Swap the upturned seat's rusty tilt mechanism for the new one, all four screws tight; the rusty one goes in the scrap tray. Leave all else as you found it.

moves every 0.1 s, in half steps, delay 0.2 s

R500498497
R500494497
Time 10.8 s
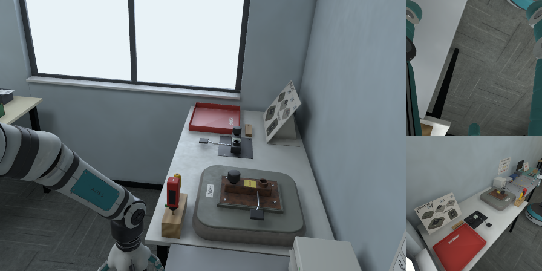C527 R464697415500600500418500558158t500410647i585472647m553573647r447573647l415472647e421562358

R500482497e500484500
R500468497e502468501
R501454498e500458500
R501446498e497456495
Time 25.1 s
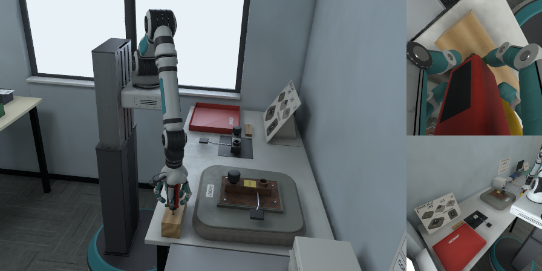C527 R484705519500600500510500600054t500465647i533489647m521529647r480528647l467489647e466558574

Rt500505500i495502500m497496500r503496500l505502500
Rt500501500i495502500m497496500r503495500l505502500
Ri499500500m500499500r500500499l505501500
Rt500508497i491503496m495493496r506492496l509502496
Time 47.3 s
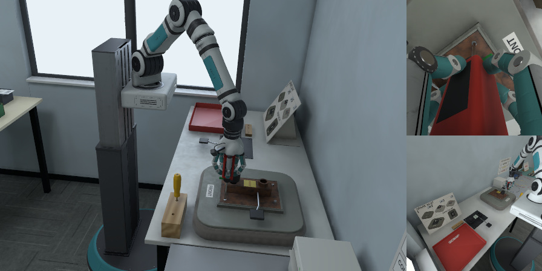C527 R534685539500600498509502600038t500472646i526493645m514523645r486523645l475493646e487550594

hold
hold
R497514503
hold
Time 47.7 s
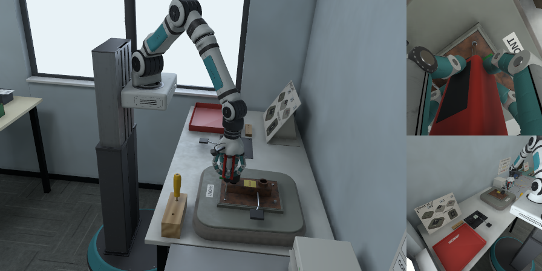C527 R534685539500600498509502600038t500472646i526493645m514523645r486523645l475493646e487550594

hold
hold
hold
R496516502
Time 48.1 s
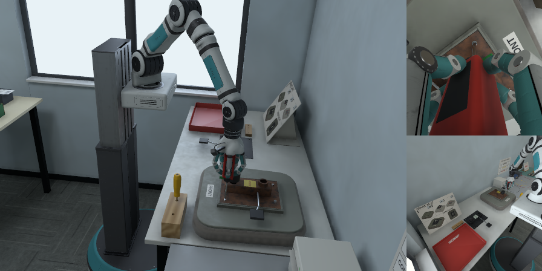C527 R534684539500600498509502600038t500472646i526493645m514523645r486523645l475493646e487550594

R496516502
hold
R496516502
hold
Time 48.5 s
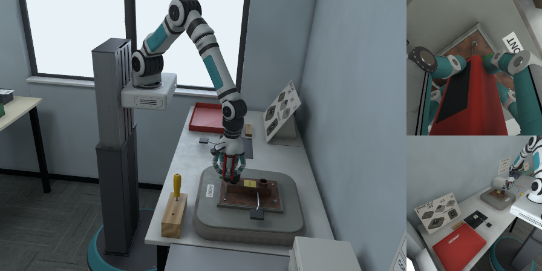C527 R534684539500600498509502600038t500472646i526493645m514523645r486523645l475493646e487550594

R497516503
hold
R496516502
R496516502
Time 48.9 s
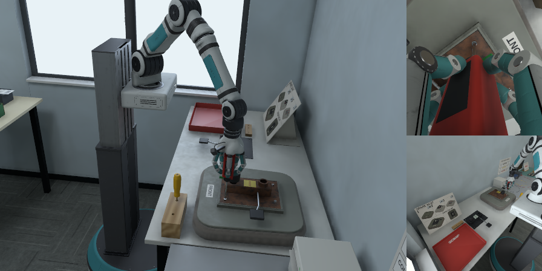C527 R534684539500600498509502600038t500472646i526493645m514523645r486523645l475493646e486550594

hold
hold
hold
hold
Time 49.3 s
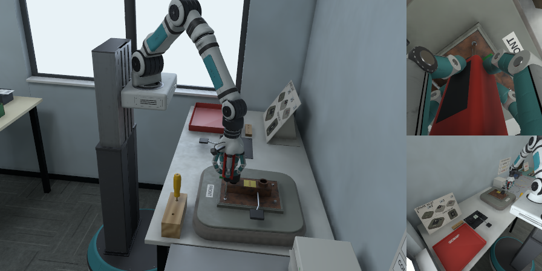C527 R534684539500600498509502600038t500472646i526493645m514523645r486523645l475493646e486550594

hold
R497500503
R497482503
R496466502
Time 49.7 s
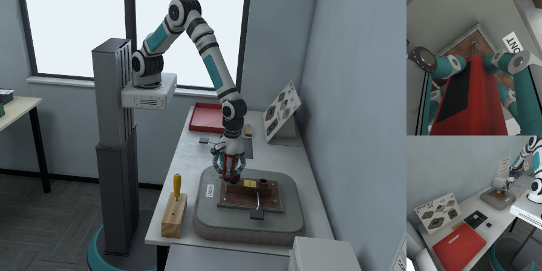C527 R534684539500600498509502600038t500472646i526493645m514523645r486523645l475493646e486550594

R490456499
R471458491
R447466482
R425480471
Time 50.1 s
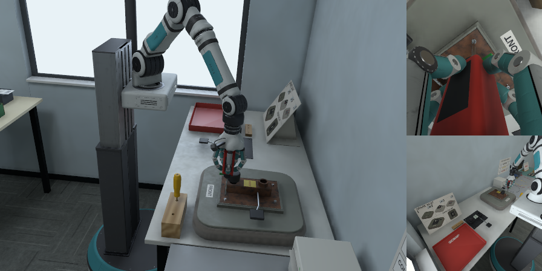C527 R534679539500600498509502600038t500472646i526493646m514523645r486523645l475493646e484547596

R411496466
R405506464
R404512465
R404516465
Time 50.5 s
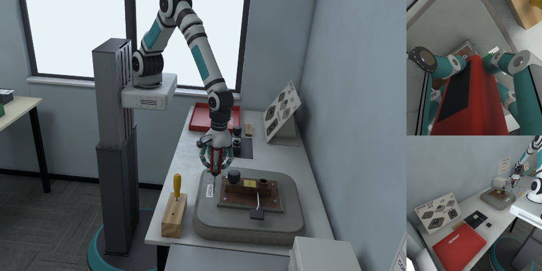C527 R519675533500600499509501600038t500472646i526493646m514523645r486523645l475493646e476543596

R405520467
R408524466
R414528469498498499500
R433528477
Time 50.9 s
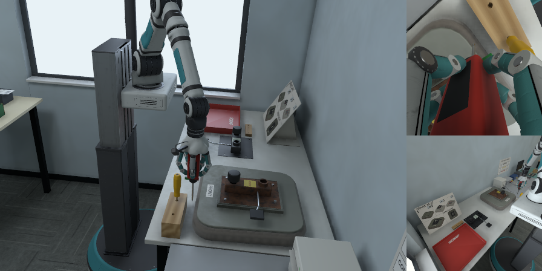C527 R499679525500600499509501600038t500472646i526493646m514523645r486523645l475493646e468543591

R456522487
R480512496
hold
hold
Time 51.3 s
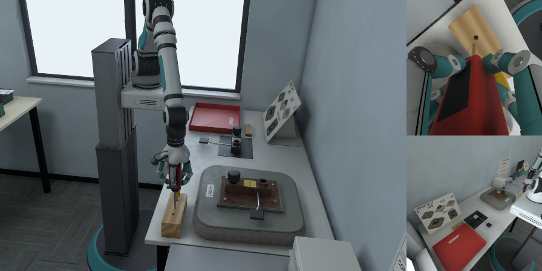C527 R485685520501600499508501600038t500472646i526493646m514523645r486523645l475493646e463546585

R499496502
R499498502
R500508500499502502500
R502520501499502504500
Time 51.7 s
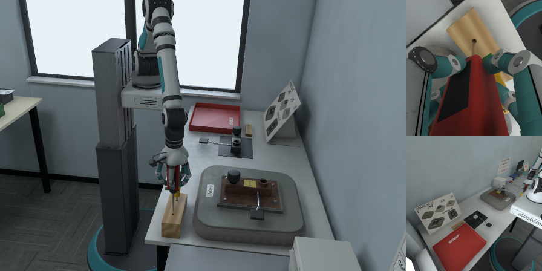C527 R484686520501600498508502600038t500472646i526493646m514523645r486523645l475493646e463546585

R502530501
R500534503
R500544503
R499558504
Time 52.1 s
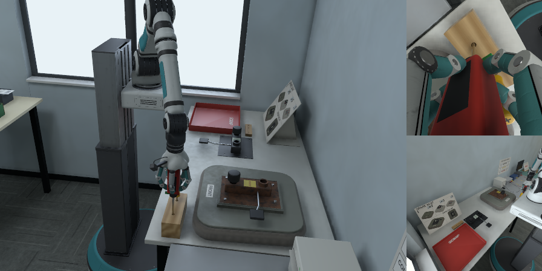C527 R484691519499600498509502600038t500472646i526493646m514523645r486523645l475493646e464549582

R498580506
R495594509t500531481i462510473m483466474
R504482485498500499500
Ri461510472m482466473l539511471
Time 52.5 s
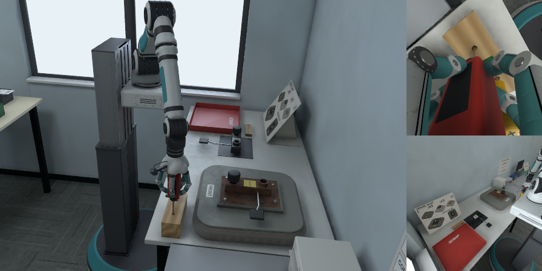C527 R484700520499600498510502600038t500473645i525495645m510524644r486523645l474493645e465552579

R501446496496500499500
hold
hold
R500498503
